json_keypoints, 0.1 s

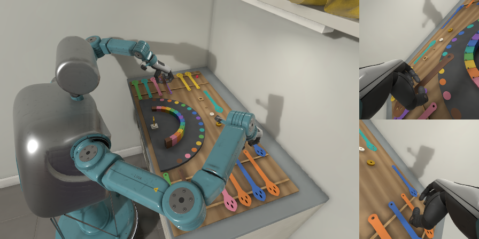R 629 -403 124, 0 1 -100, 100 -1 0, 13, tips 17 27 107, 17 67 108, 6 43 74. L 603 175 114, 1 1 -100, -93 36 0, 6, tips 18 -31 106, 18 -61 108, 6 -43 70. Base. Camera 136 -681 719, 41 62 -67, 84 -55 1
{"right": {"points": [629.0, -403.7, 244.5, 612.5, -402.9, 124.5, 645.3, -403.1, 124.5], "thumb": [17.2, 27.3, 106.8], "index": [17.4, 66.8, 108.0], "middle": [6.3, 43.4, 74.2]}, "left": {"points": [602.5, 173.9, 234.3, 591.0, 179.5, 114.3, 615.5, 170.0, 114.4], "thumb": [18.0, -30.9, 106.5], "index": [17.9, -60.8, 108.4], "middle": [6.5, -43.5, 70.3]}, "base": [0.0, 0.0, 0.000]}

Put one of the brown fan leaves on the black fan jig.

{"right": {"points": [629.0, -403.6, 244.5, 612.6, -402.9, 124.5, 645.4, -403.1, 124.5], "thumb": [17.2, 27.1, 106.9], "index": [17.4, 66.6, 108.0], "middle": [6.3, 43.5, 74.4]}, "left": {"points": [562.1, 140.6, 233.8, 552.0, 145.6, 113.8, 573.7, 136.2, 113.9], "thumb": [17.8, -31.4, 105.6], "index": [18.9, -57.8, 106.8], "middle": [6.4, -43.4, 70.8]}}
